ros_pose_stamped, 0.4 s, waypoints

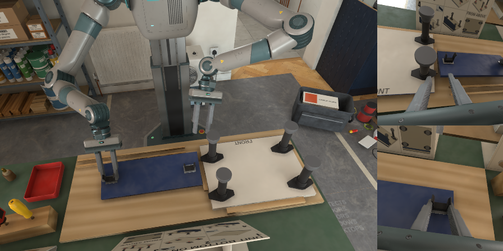R 678 -298 923, 55 0 -83, 1 -100 0, 39. L 565 84 1005, 57 -21 -80, 6 -95 30, 44. Base. Camera 1227 -32 1749, -68 7 -73, 13 99 -3
right_pose: {position: {x: 0.6776, y: -0.2985, z: 0.9230}, orientation: {x: -0.958, y: -0.004, z: -0.288, w: 0.001}}
right_gripper: {position: 0.0387}
left_pose: {position: {x: 0.5646, y: 0.0841, z: 1.0055}, orientation: {x: 0.944, y: 0.074, z: 0.290, w: 0.136}}
left_gripper: {position: 0.0443}
base: {forward: 0.0000, left: 0.0000, turn_left: 0.000}

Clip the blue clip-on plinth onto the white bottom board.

right_pose: {position: {x: 0.6865, y: -0.2983, z: 0.9311}, orientation: {x: -0.976, y: -0.001, z: -0.218, w: -0.003}}
right_gripper: {position: 0.0003}
left_pose: {position: {x: 0.5643, y: 0.0149, z: 0.9950}, orientation: {x: 0.909, y: 0.210, z: 0.262, w: 0.246}}
base: {forward: -0.0001, left: 0.0000, turn_left: 0.000}
